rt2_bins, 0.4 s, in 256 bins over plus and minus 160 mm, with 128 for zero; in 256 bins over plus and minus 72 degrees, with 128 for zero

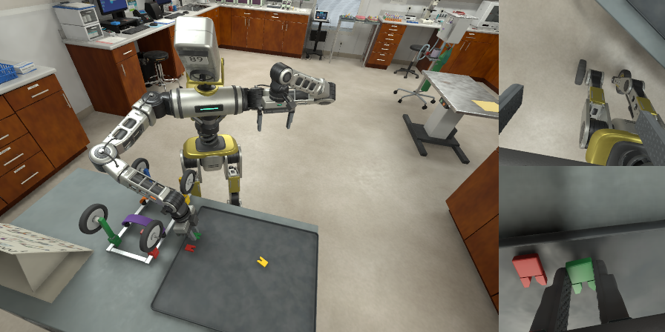R 467 -120 30, 9 23 -97, -94 34 0, 23. L 267 240 388, 0 0 -100, 0 -100 0, 110. Base. Camera 1003 -51 883, -71 19 -67, 22 97 5

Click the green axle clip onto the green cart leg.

0 128 125 202 128 130 125 255 128 128 128 128 128 128 0 128 128 128
